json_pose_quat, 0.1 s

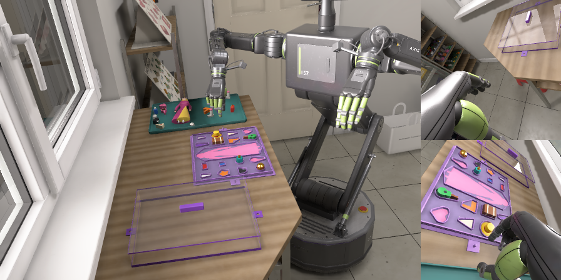R 351 -292 80, 0 0 -100, 90 45 0, 25, tips 15 19 124, 15 75 125, 6 43 74, -10 40 66, -22 39 59. L 454 288 241, 0 0 -100, -100 0 0, 96, tips 15 12 123, 21 -106 124, 4 -106 125, -13 -107 122, -28 -104 102. Base. Camera 1428 668 762, -62 -61 -49, -65 75 -11
{"right": {"position": [0.351, -0.292, 0.080], "rotation": [0.000, 0.526, 0.850, 0.001], "gripper": 0.025, "thumb": [0.015, 0.019, 0.124], "index": [0.015, 0.075, 0.125], "middle": [0.006, 0.043, 0.074], "ring": [-0.010, 0.040, 0.066], "little": [-0.022, 0.039, 0.059]}, "left": {"position": [0.454, 0.288, 0.241], "rotation": [0.001, 0.707, -0.708, -0.001], "gripper": 0.096, "thumb": [0.015, 0.012, 0.123], "index": [0.021, -0.106, 0.124], "middle": [0.004, -0.106, 0.125], "ring": [-0.013, -0.107, 0.122], "little": [-0.028, -0.104, 0.102]}, "base": [0.000, 0.000, 0.000]}

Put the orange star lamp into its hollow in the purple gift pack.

{"right": {"position": [0.313, -0.341, 0.080], "rotation": [0.000, 0.512, 0.859, 0.002], "little": [-0.021, 0.039, 0.059]}, "left": {"position": [0.453, 0.288, 0.242], "rotation": [0.000, 0.707, -0.707, -0.001]}}
